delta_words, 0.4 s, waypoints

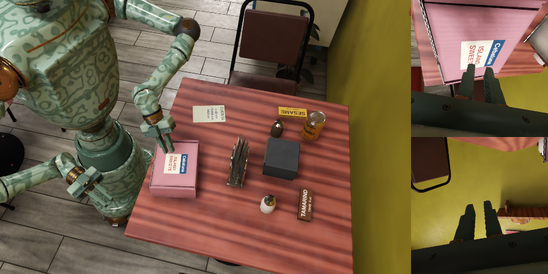R -323 967 389, 81 11 -58, 59 1 81, 16. L -131 954 580, 33 82 -47, 91 -40 -7, 16. Base. Camera 1910, 0 83 55, 100 0 0

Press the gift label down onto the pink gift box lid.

R right 1 down 1 tipaway 0 L right 10 down 10 near 15 tipaway 15 ccw 7 tipright 1 close 9 B500500500
